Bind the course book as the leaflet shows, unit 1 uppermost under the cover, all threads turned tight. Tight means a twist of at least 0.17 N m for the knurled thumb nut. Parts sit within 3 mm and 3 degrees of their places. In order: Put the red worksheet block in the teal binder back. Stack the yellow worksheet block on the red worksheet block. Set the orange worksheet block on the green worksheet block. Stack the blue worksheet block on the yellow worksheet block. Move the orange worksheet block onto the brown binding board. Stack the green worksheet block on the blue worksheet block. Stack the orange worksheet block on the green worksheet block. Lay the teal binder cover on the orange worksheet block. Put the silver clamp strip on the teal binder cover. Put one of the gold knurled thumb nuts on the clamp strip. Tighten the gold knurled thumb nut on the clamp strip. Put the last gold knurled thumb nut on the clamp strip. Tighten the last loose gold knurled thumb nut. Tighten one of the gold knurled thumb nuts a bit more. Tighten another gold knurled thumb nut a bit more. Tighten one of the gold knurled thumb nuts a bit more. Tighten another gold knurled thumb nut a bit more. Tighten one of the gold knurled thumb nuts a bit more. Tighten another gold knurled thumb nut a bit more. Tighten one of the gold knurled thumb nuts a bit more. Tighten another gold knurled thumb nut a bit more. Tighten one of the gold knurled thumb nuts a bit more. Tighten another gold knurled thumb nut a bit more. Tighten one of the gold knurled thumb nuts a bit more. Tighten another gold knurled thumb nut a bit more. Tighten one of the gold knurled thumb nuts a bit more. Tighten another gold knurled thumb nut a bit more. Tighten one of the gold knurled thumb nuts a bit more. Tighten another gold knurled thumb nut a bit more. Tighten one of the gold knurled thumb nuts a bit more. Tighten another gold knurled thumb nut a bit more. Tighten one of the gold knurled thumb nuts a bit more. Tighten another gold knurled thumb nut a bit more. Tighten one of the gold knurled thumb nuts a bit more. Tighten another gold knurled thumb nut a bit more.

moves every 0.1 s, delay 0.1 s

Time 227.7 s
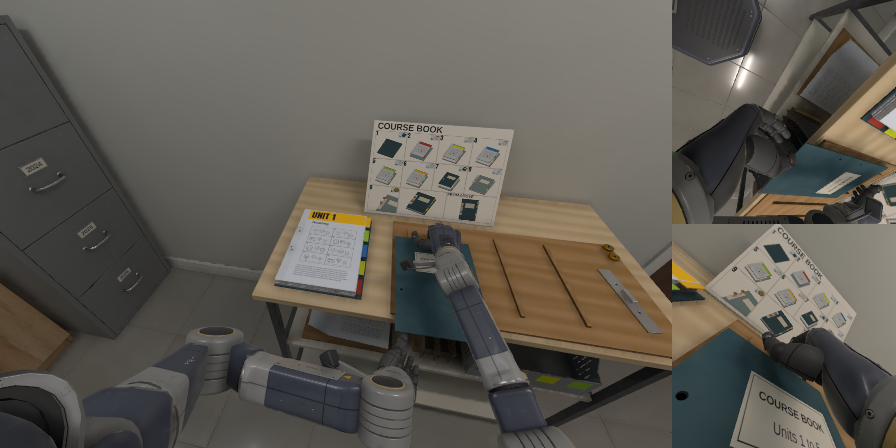C542 R571644389514582555512443581000t565562601i521568625m504567625r487567622l473570609e573628262 L534643312549527583514404523026t515474625i521433626m504432625r488432622l472430609e447621298

R496467476498483477500t465479510
R494469470497480472500t486491502
R493473468496479471500t495496500 L500500499
R494478467496478470500t496499499l500499500e537487486 L500500499
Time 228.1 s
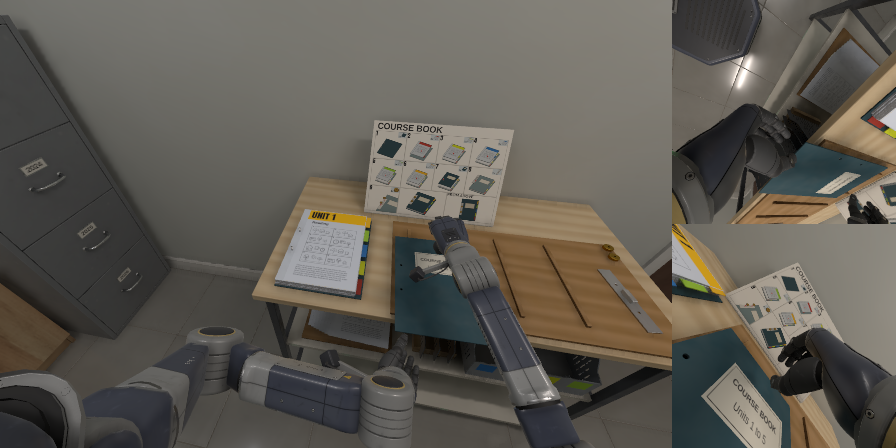C542 R570629378529576558470450581025t517527625i521568625m504567625r487568622l473570609e585626255 L534643312549527583514404523026t515474625i521433626m504432625r488432622l472430609e447621298

R495482465496478470500t498500500l500499500e539483485 L500500499501499499500
R497487463495478470500 L500499499
R498490463495478470500 L500499499500500500500
R499493463496478471500l500501500 L500499499
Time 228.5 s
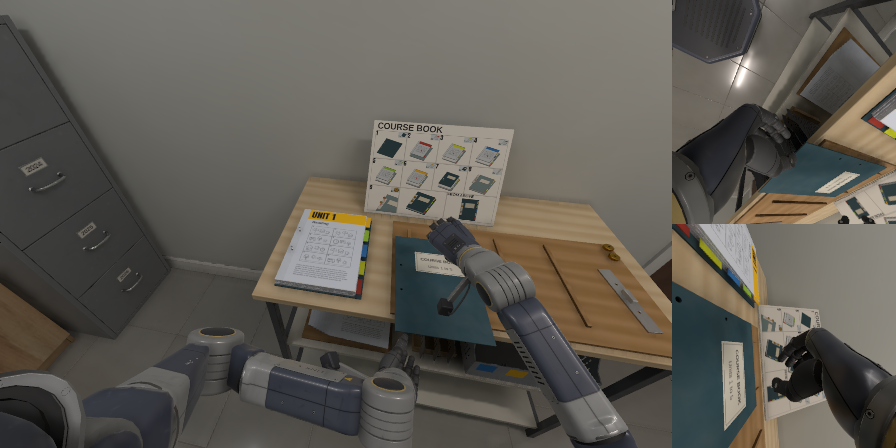C542 R569622365540565565432473568026t515526624i521568625m504567625r487568622l473569609e597621249 L534643312549526583513403522026t515474625i521433626m504432625r488432622l472430609e447621297

R500495463497478471500
R501497463498478471500
R502499463498478471500e535456479 L500500499
R503502463499478471500e532451478
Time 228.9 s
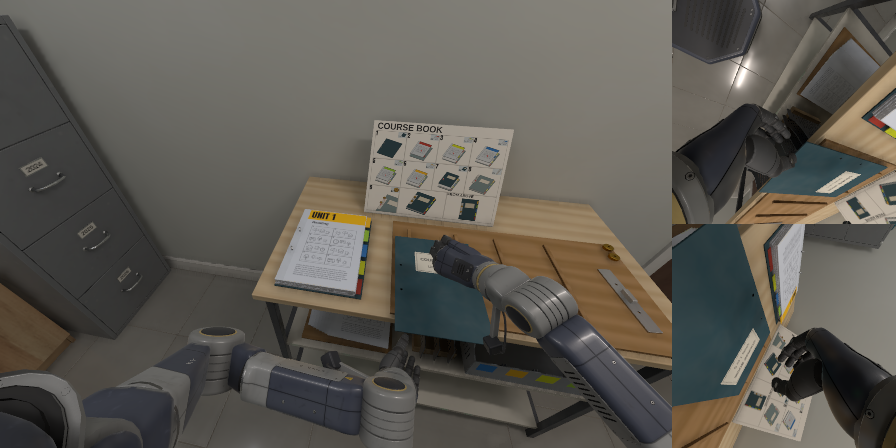C542 R569619348541547578409517538026t515527625i521568625m504567625r487568622l473570609e616603237 L534643312549526583513403522026t515474625i521433626m504432625r488432622l472430609e448621298

R504505463499477471500e528450477
R505508463499477471500e522449478
R506510463499478471500e517448480
R508512463499478471500e512450480 L500499499
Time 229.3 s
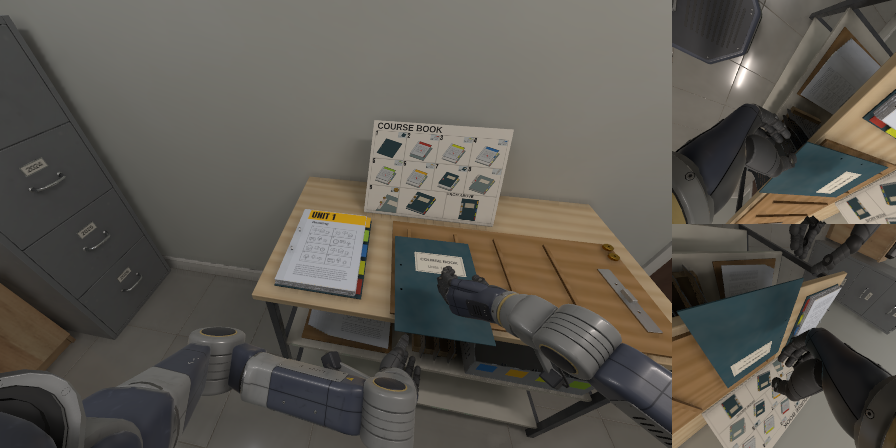C542 R570621334531533589415551511026t515527625i521568625m504567625r487568622l473570609e625588229 L535643312549526583513403522026t515474625i521433626m504432625r488432622l472430609e448621298

R509515463499477471500e507457479 L500499499500499500500
R510517463500477471500 L499499499
R511519464500477471500 L499500499
R512521464499477471500
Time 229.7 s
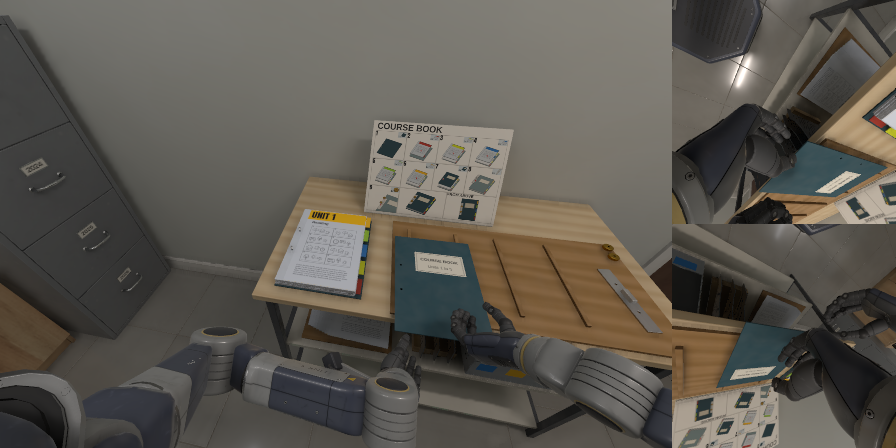C542 R574628317508523597451586484026t515527625i521568625m504567625r487568622l473570609e628565217 L535643312548526584513403522026t515474625i521433626m504432625r488432622l472430609e448621298

R512524467499478472500
R512525472500480475500 L500499499
R511523481500484480500
R507517494499491488500
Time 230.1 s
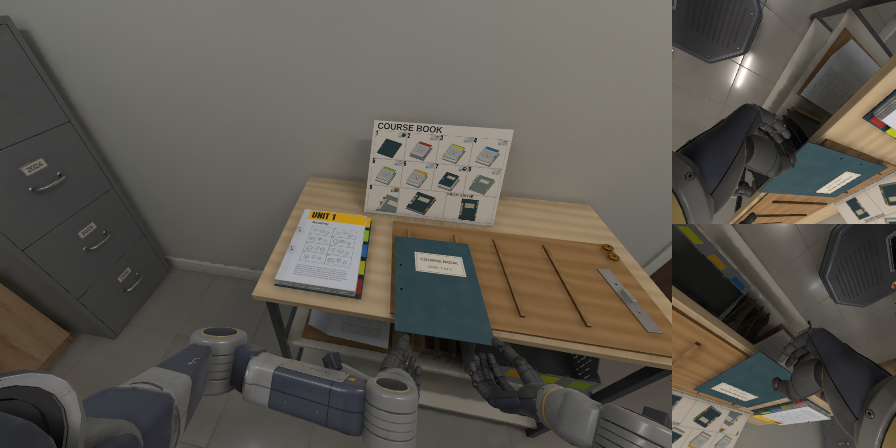C542 R578637305488524596491596475026t515527625i521568625m504567625r487568622l473570609e627560213 L535643312548526584513403523026t515474625i521433626m504432625r488432622l472430609e449621298

R503510503499497495500
R500504503500499498500 L499500500
hold
R499499499
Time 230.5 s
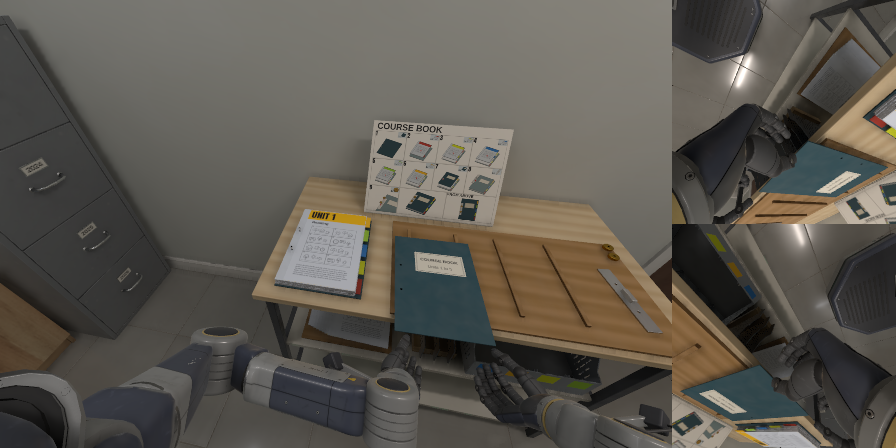C542 R580642304483526595505597474026t515527625i521568625m504567625r487568622l473570609e627562214 L535643312548526584513404523026t515474625i521433626m504432625r488432622l472430609e449621298

hold
R498500503 L502500502
R494500511 L508500508
R491500519e504510523 L513500515
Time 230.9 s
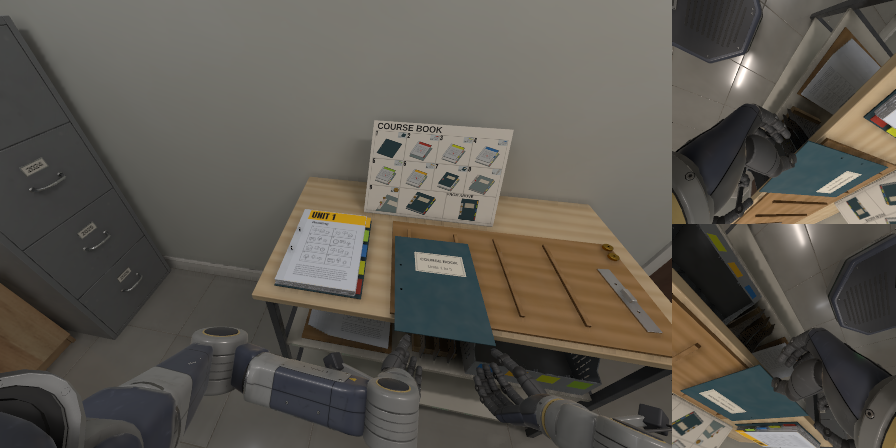C542 R580642304483526595505597474026t515527625i521568625m504567625r487568622l473570609e627562215 L536643312548526584513403522026t515474625i521433626m504432625r488432622l472430609e449621298

R492500523e503509528 L514500519
R495499524500501500500e502505529 L511499520
R498498522e501500526 L506499520
R501497518500500500500e500494521 L503497518
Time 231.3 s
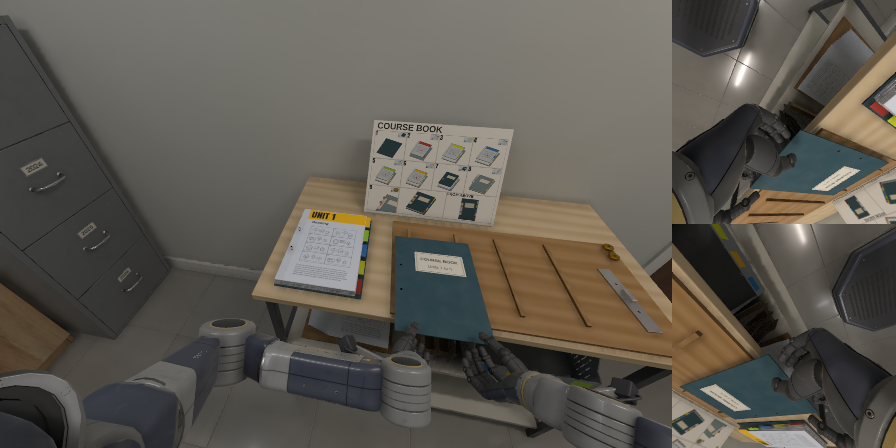C542 R577643314483526595504597474026t515527625i521568625m504567625r487568622l473570609e628565226 L541643320548526584513404523026t515474625i521433626m504432625r488432622l472430609e453618301

R501494512e500492513 L501494511e499497501
R500493505e500491507 L500492505e501499501
R500492501e500492502 L499492501
R499492500e500493501 L499493500
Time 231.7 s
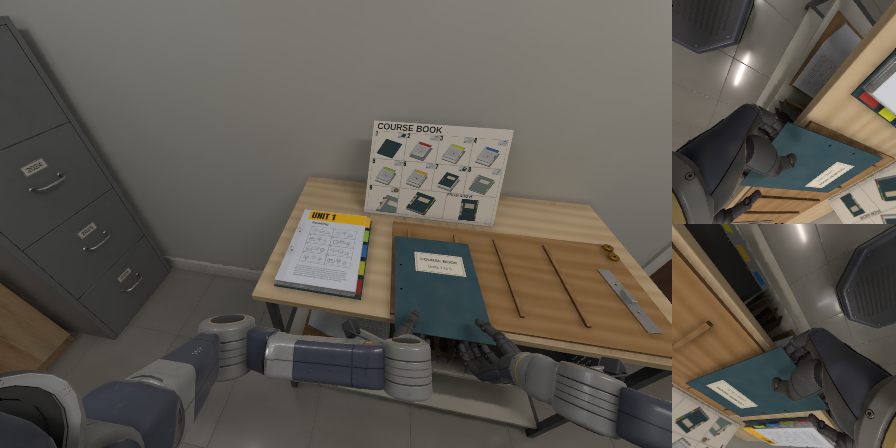C542 R578641319483526595504596474026t515527625i521568625m504568625r487568622l473570609e629563232 L543641325548526584513404523026t515474625i521433626m504432625r488432622l472430609e453617302

Re500497501 L499496500
hold
hold
hold
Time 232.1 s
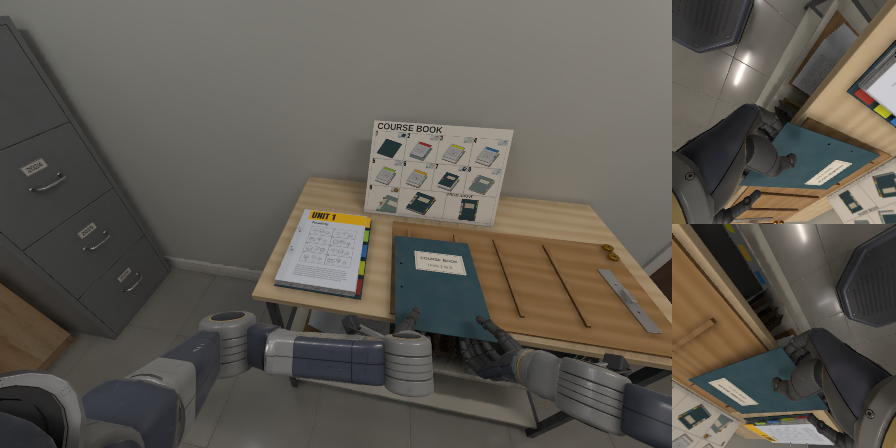C542 R578640320483526595504597474026t515527625i521568625m504568625r487568622l473570609e629561232 L543640326548526584513403523026t515474625i521433626m504432625r488432622l472430609e453617303

hold
hold
R499500499
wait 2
Lt500495500r500495499l500495500
Lt503478496i500501499r500491500l501490500
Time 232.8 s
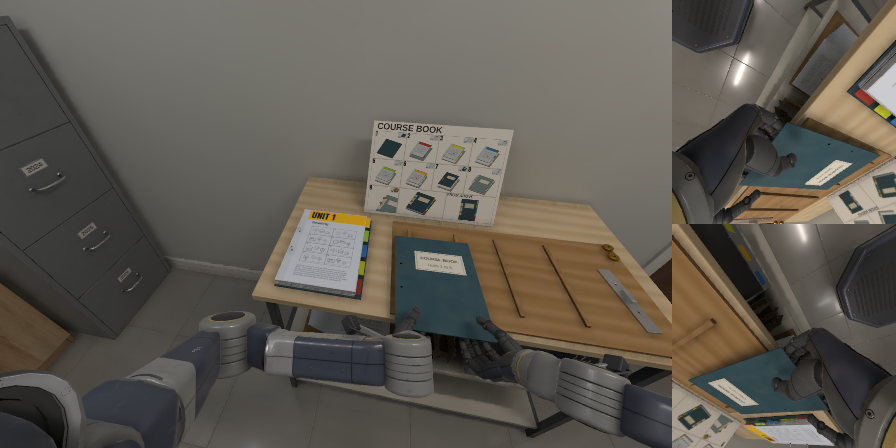C542 R578640320483526595504597474026t515527625i521568625m504568625r487568622l473570609e629561232 L543640326548526584513403523026t515474625i521432626m504432625r488432622l472430609e453617302

Lt505468487i500499499r500490500
Lt506467483i500499500r500494500l500495500
Lt506471478i500501500
Lt506475475m500502500
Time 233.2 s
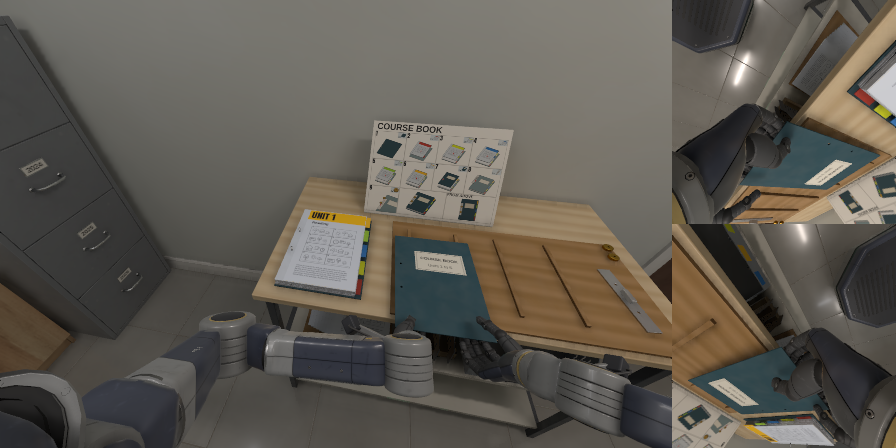C542 R578640320483526595504597474026t515527625i521568625m504568625r487568622l473570609e629561232 L543640326548526584513403523000t520444615i521431625m504432625r487422622l473420609e453617302

Lt505477473i500507499m500506499
Lt505479472i499511499m500512497
Lt504481474
Lt504483476
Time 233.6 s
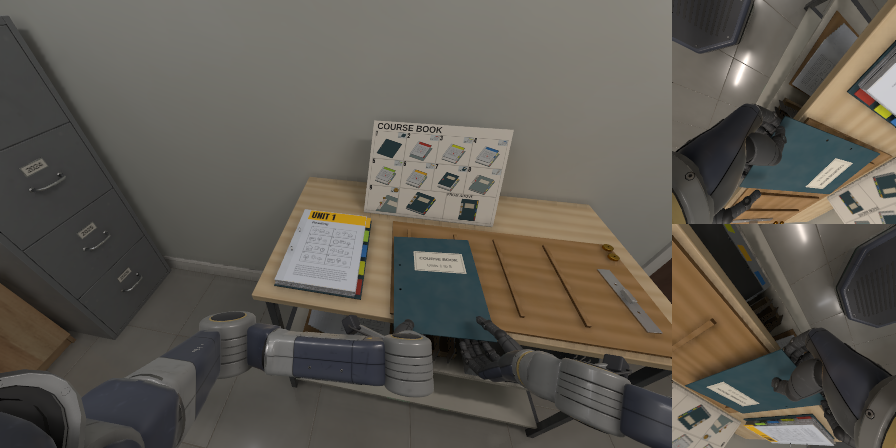C542 R578640320483526595504597474026t515527625i521568625m504568625r487568622l473570609e629561232 L543640326548526584514404523000t523432603i521423627m504426627r487422622l472420609e453617302

Lt503484478i500515498
hold
Rt501508500r500509500l500509500
Rt504525494r500510500l500510500
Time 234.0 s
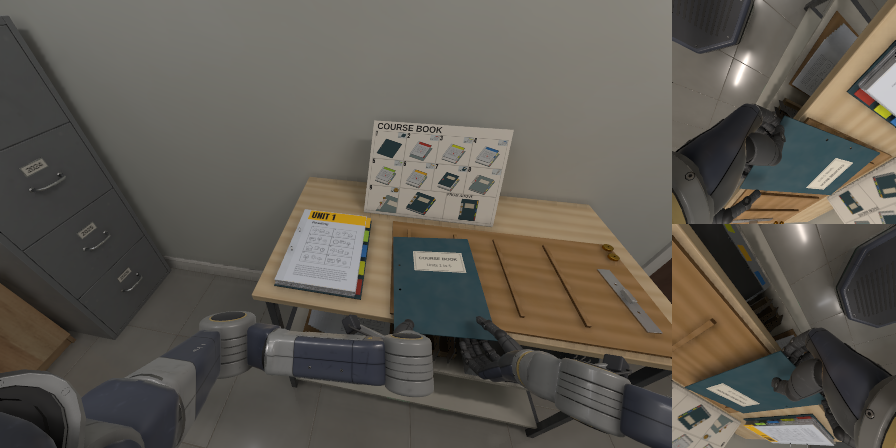C542 R578640320483526595504597474026t515527625i521568625m504568625r487568622l473570609e629561232 L543640326548526584514404523000t523431602i521423627m503426627r487422622l472420609e453617303

Rt506534485
Rt506532482
Rt506528477
Rt506525475i500498500m501497500
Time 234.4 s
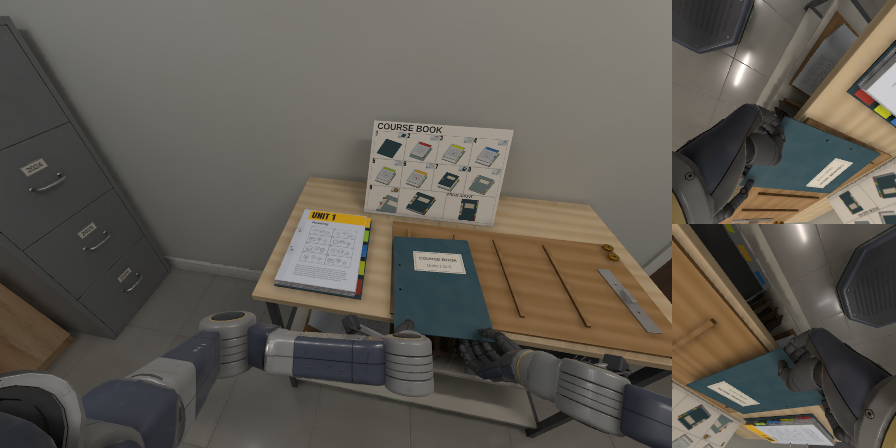C542 R578640320483526595504597474000t520558613i521570626m503570626r487578622l472580609e629561232 L543640326548527584514404523000t523431602i521423627m503425627r487422622l472420609e453617303

Rt505523473i500494499m501493499
Rt505521472i500488498m501488498 L499499499
Rt504519473m501487497
Rt504518476r501499500
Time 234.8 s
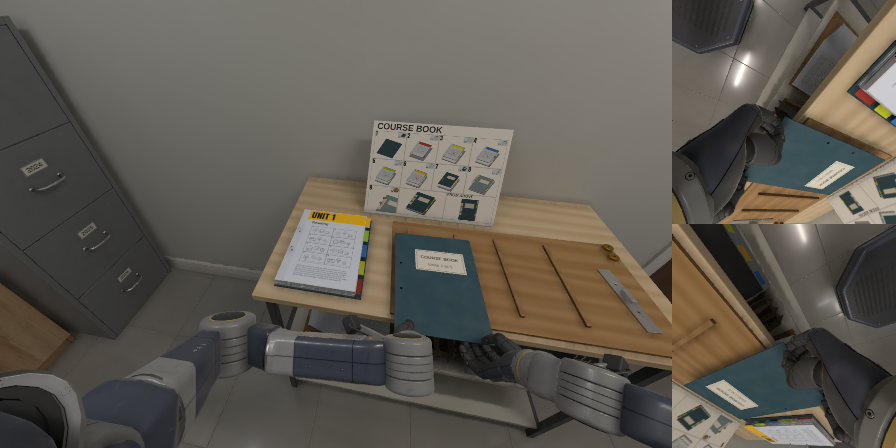C542 R577640320483527595505596474000t523568604i522576626m504575627r487579622l472580609e629561232 L543640326548527584514404523000t522431602i521423627m503424627r487421622l472420609e453616303

Rt503517478i499485498
hold
hold
R499494499 L499494499
R499488499 L499488499
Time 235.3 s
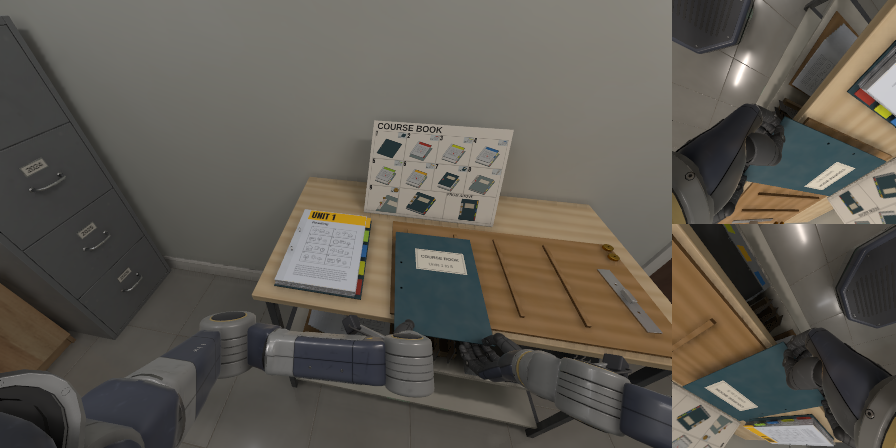C542 R578640320483527595505596474000t522569603i521576626m505575627r488579622l472580609e628561232 L543640326548527584514404523000t522431602i521424627m503424627r487421622l472420609e453617303

R499480499500502500500 L499480500500501499500
R499475499 L499475500
R499478499 L499478500501501499500
R499485499501501501500 L499485500501501499500
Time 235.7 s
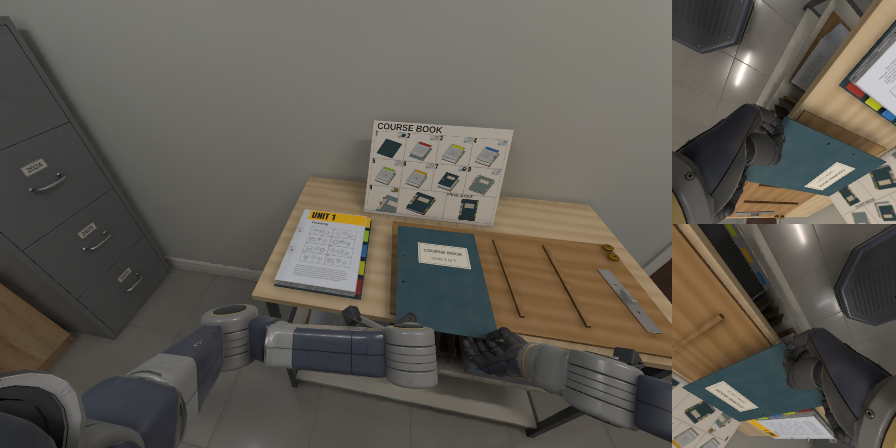C542 R578632319485527595505596473000t522569603i521576626m505575627r488579622l472580609e628552233 L543632326549527583514404523000t522431602i521424627m503424627r487421622l472420609e455614305

R499492499 L499492500
hold
hold
hold
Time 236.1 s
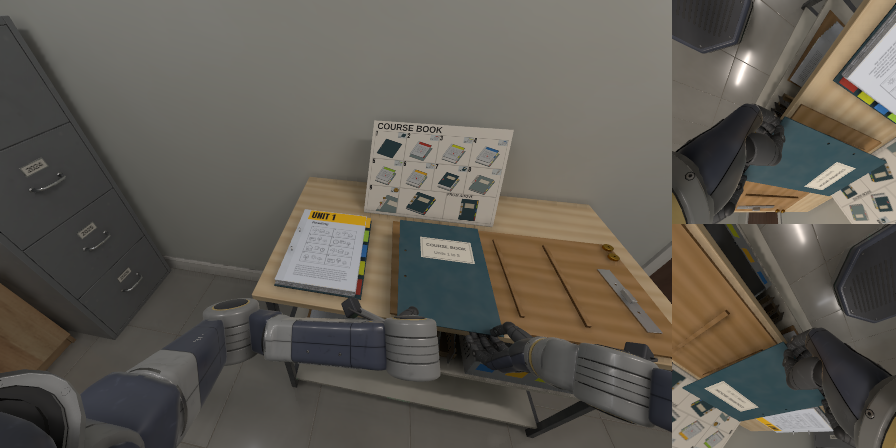C542 R578628319485527595504596473000t522569603i521576626m505575627r488579622l472580609e627548233 L543628326550526583514404522000t522431602i521424627m503424627r487421622l472420609e456613306

R489499503 L490499503500500499500
R478499508 L478499508
R465499515499500500500 L465499514499500499500
R456499519 L456500519498500500500r500502500
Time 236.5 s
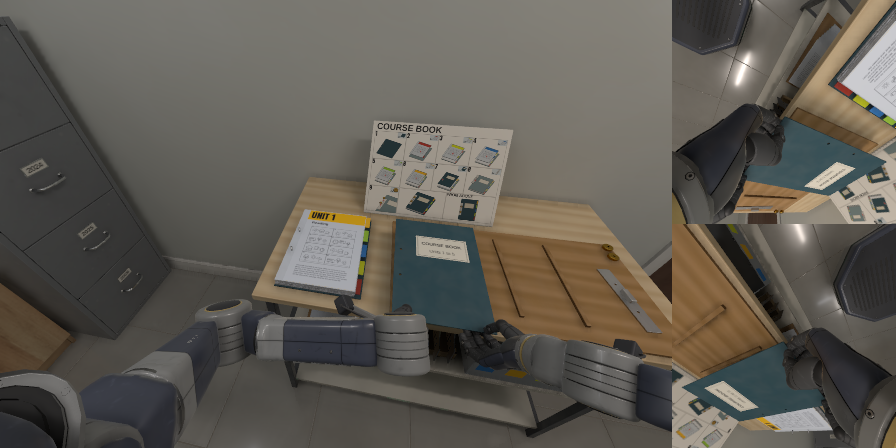C542 R573628321485527595504596473000t522569603i521576626m505575627r488579622l472580609e627551238 L538628328550526583514404522000t522431602i521424627m503424627r487421622l472420609e450613306

R452500520499501501500 L452500521498500500500r500503500
R452500520499501501500 L452500520r500504499
R452499520498500501500 L452499519499499500500r500505499
R452499520 L452499519498499500500
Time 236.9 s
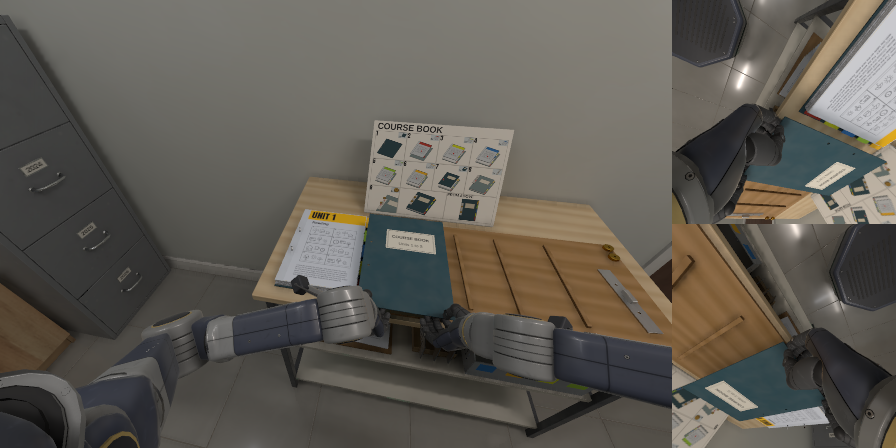C542 R554629330485529594503596471000t522569603i521576626m505575627r488579622l472580609e622559262 L519629336550529582514404525000t522431602i521424627m503424627r487421622l472420609e431615300

R452499520499500501500 L452499520r501506499
R452499520499500501500 L452499520498500499500e465498475
R452499520499500501500 L452499520498500500500e469497475
R453500519499500501500 L453499520498499500500e472495476
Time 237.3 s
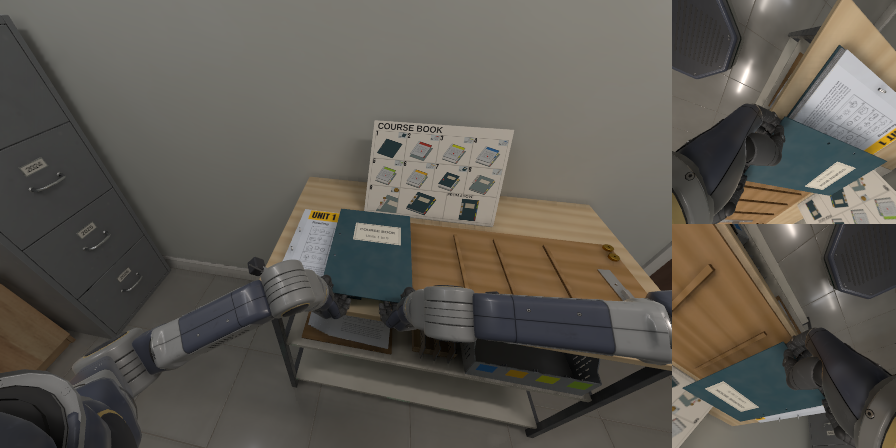C542 R533628339485532594503595468000t522569603i521576626m505575627r488579622l472580609e607564283 L498628346550532581515405528000t522431602i521424627m503424627r488422622l472420609e413614290

R454500519499500501500 L454499519e475493477
R457500519499500501500 L457500518499500499500
R465503515 L466503516499500499500e481489487
R475506511 L475505512e483485493
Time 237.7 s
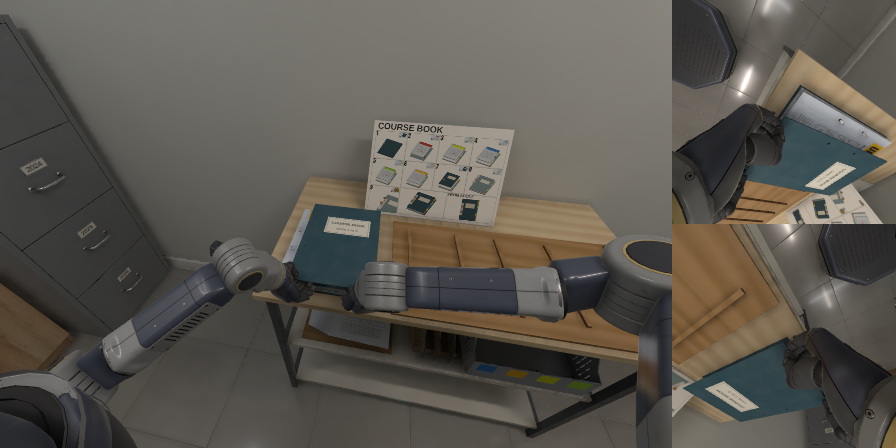C542 R511629349485535593502594465000t522569603i521576626m505575627r488579622l472580609e586567298 L476629355549534580515406531000t522431602i521424627m503424627r488421622l472420609e400610279

R485506508 L485505507e487486497
R492504505 L492504504e492491498
L497502502r499501500
R500500500
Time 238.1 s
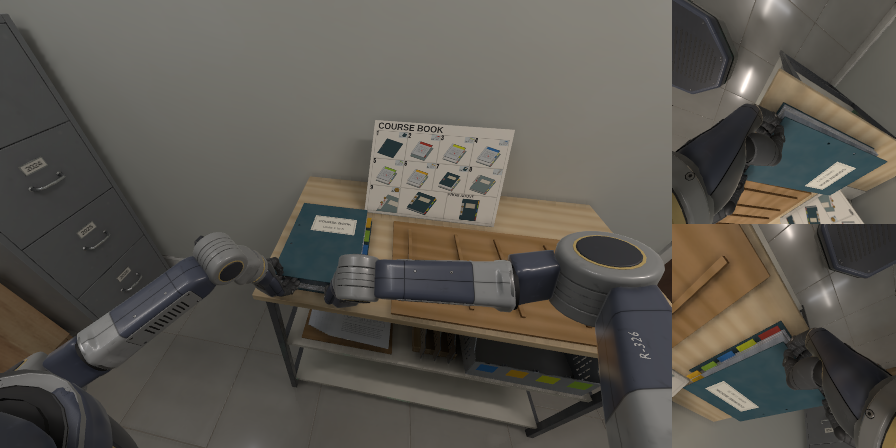C542 R505632352484535593502594465000t522569603i521576626m505575628r488579622l472580609e581569300 L470632359549534580515406531000t522431602i521424627m503424627r488421622l472420609e396606278

hold
Lr500503500
hold
Lr500505499
L501499498
R502499499 L502499498
hold
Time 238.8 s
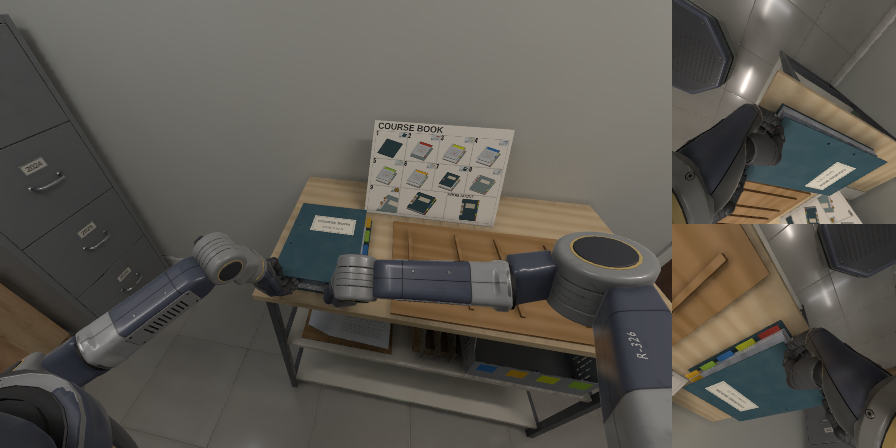C542 R505632353484534593502594465000t522569603i521576626m505575628r488579622l472580609e581569300 L470632359549534580515406531000t522431602i521424627m503424627r487421622l472420609e396606278

Lr501501500
R501499499
Lr502502500
R501499498500501500500 Lr501503500
R500500498 L500500498499501499500r500504499
R500500498500501500500 Lr499505499
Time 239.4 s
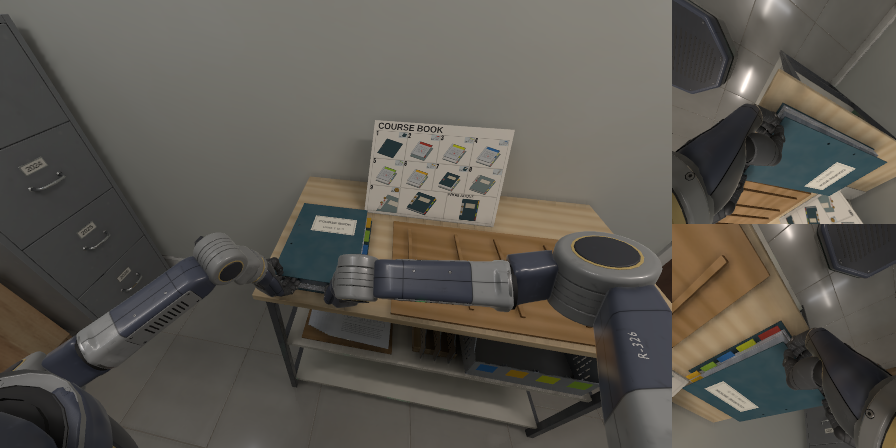C542 R505632352485535592502594465000t522569603i521576626m505576628r488579622l472580609e580569300 L470632359550535579515406532000t522431602i521424627m503424627r488421622l472420609e396606278

hold
hold
R501500499500501500500 L501499499500500500500r500501500
R501500499499501501500 L501500499499500500500
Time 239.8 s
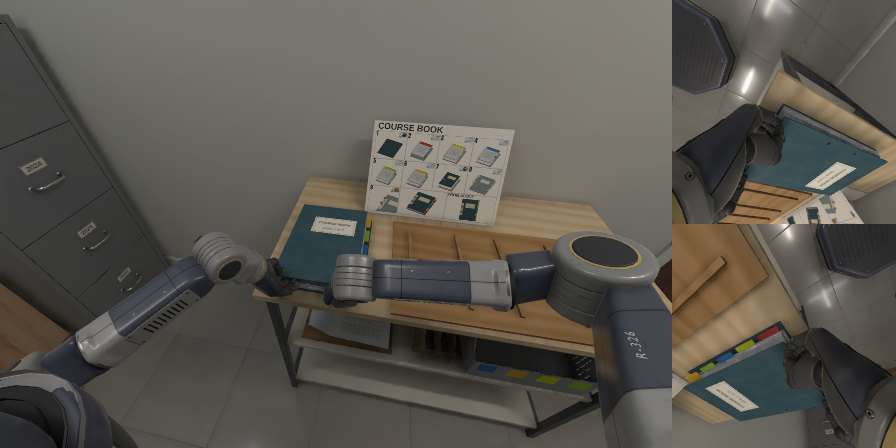C542 R505632352485535592502593464000t522569603i521576626m505575628r488579622l472580609e580569300 L470632359550535579515406532000t522431602i521424627m503424627r487421622l472420609e396605278

R501499499498501501500 L501499500498500500500r500502500
R501499500497500501500 L501498500497500500500r500503499
R501499500497500501500 L501498500496500500500r500504499
R501499500497500501500 L501499500496500500500r500505499
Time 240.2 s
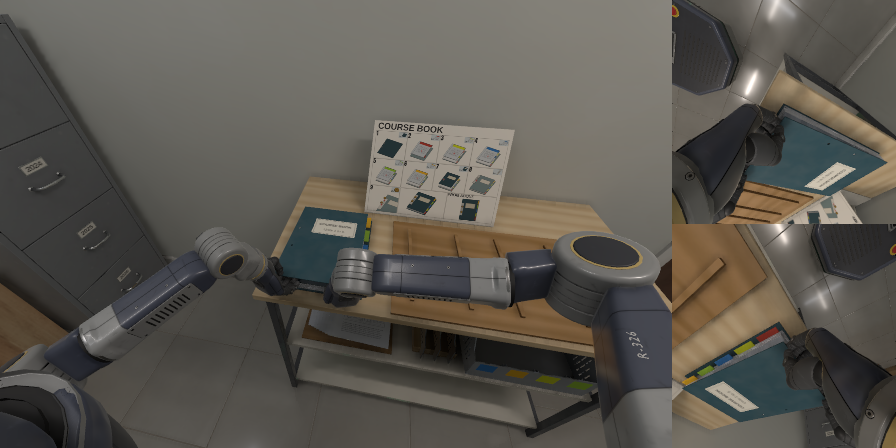C542 R505632352485540591501592460000t522569603i521576626m505575628r488579622l472580609e580569300 L470632359550539577516408537000t522431602i521424627m503424627r487421621l472420609e396604281

R501499500497500501500 L501499499497500500500
R501499500497500501500 L500499499498500500500
hold
L501499499499500500500
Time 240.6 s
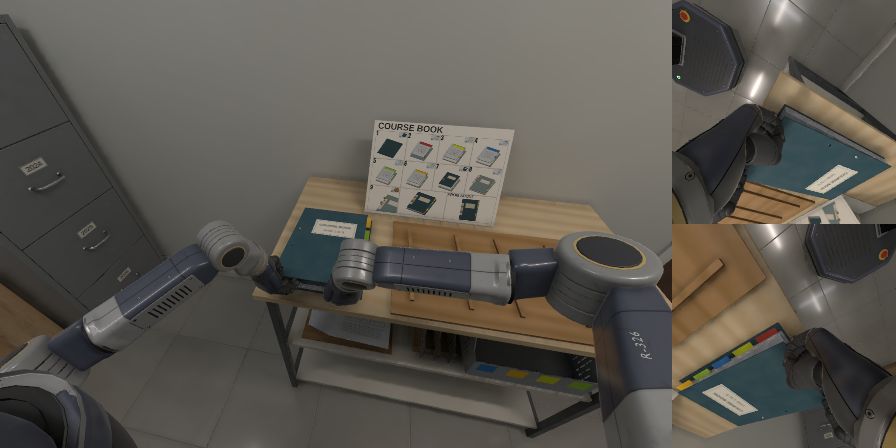C542 R505632352485544589500590456000t522569602i521576626m505575627r488579622l472580609e581569300 L470632359550542576517410540000t522431602i521424627m503425627r487421621l472420609e396603282

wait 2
R500500499t502513485i500488499m500490498r500499500 Lt503487484i500511499m500511497r500501500
Rt501505495i500496500m500496499 Lt501495495i500504500m500504499r500501500
Rt500499500i500501500m500501500r500501500l500501500 Lt500501500i500499500m500499500r500499500l500499500
Rt500498501i500502500m500502500r500502500l500503500 Lt500502501i500498500m500498500r500498500l500497500
Rt500497501i500503500m500503500r500504500l500504500 Lt500503501i500497500m500497500r500497500l500496500
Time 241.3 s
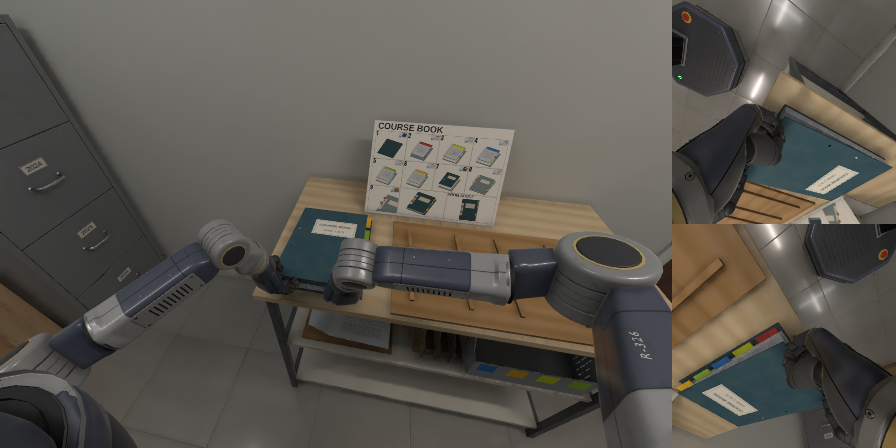C542 R505632353485543589500590456000t522568603i522578627m504577628r488580622l472581609e581569300 L470632359550543575517410540000t522432603i521421627m503423628r487420622l472419609e397602283

Rt499496501i500503499m500504499r500505500 Lt500504501i500496499m500496499r500496500l500495500
Rt496468516i499508499m500507499r500510500l501507500 Lt496530516i500492499m500493499r500490500l500491499
Rt495464518i499505499m500503499r500506500l501504500 L500500499t495534518i500494499m501498499r500494500l500494499
Rt495465515m500498499r500501500l500501500 Lt495534515i500498499m501501499r500498500l501499500
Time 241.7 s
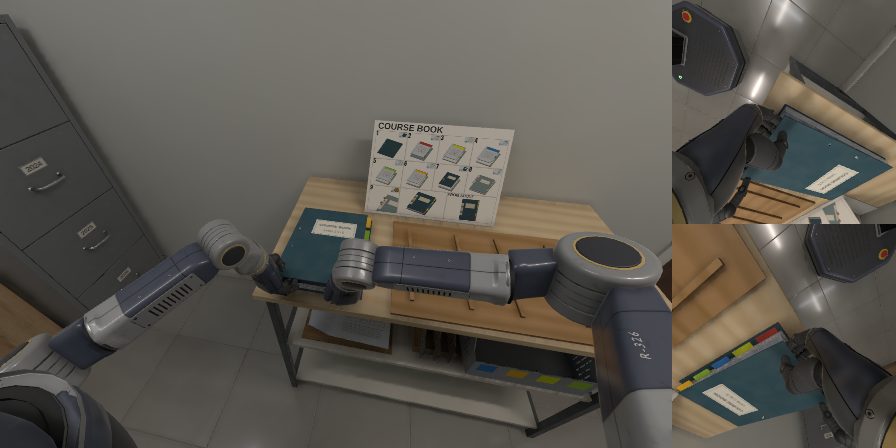C542 R505633353485543589500590456017t520551613i521585626m504582627r488588622l473588609e581569300 L470632359550543575516410540017t520448612i521415626m503417627r487412622l472410609e396602283

Rt497476507i500499500m500495499r500496500 Lt496525508i500502500r500504500l500502500
Rt498485504i500498500r500494500l500497500 Lt498517504i500502500m500503499r500506500l500503500
Rt499491502i500496500m499497499r499494500l500496500 Lt499511502i500503500r500507500l500506500
R501499498t499495501i500494500m499497499r499494500l499497500 L501499498i500504500m500503500r500507500l500507500
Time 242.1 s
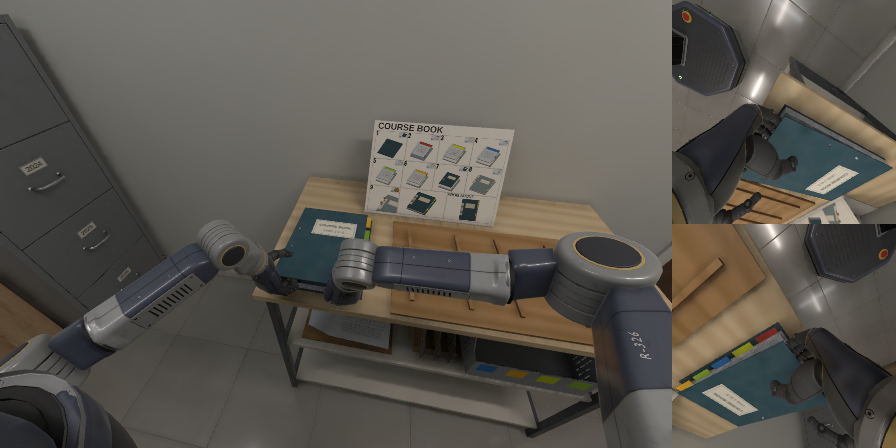C542 R505633353485543589500590456048t515519624i521583626m504579626r488583622l473584610e581569300 L470633359550543575516410540048t515481624i521417625m504420625r487417622l472414609e396603283

R502499497i500494500r500495500l499497500 L501499497i500505500m500502500
R503500496m500498499l500497500 L500499496i500504500
R505501492 L500501492t500501500l500501500
R507502488 L500502488
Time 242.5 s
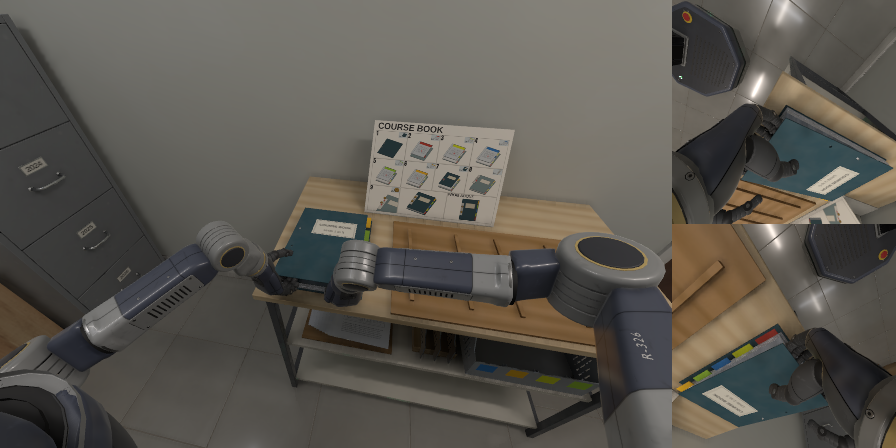C542 R506633352485543589500590456046t515516625i521578626m504577625r488579622l472581610e581569299 L470633358550543575517410540046t515483624i521421625m504422626r487421622l472419609e396603282

R506502488m500501501 L499501488
R503502489 L499501489
R501502491 L499502491
R500503491 L499503491
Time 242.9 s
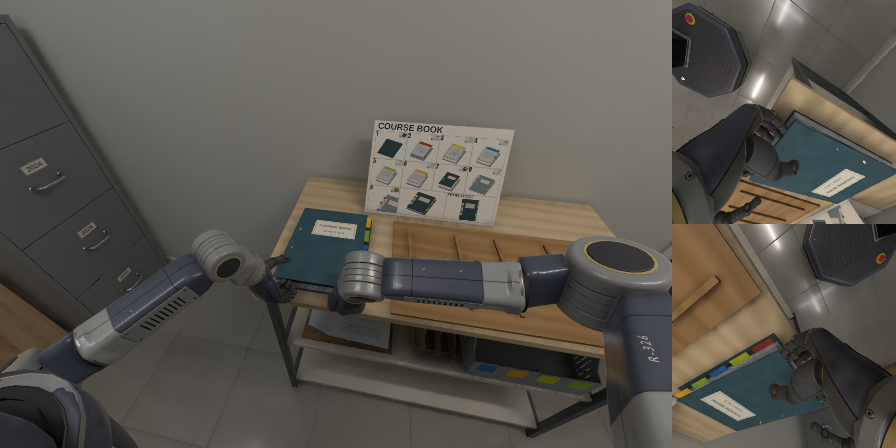C542 R507634347485543589500590456047t515516625i521578626m504578626r488578622l472580610e584570298 L469634354550543575516410540047t515484624i521422625m504422625r487422622l472420609e395604278

R499503485e500499500 L498503485
R497502479 L497502478
R496500475 L497500475
R496500475 L497500476
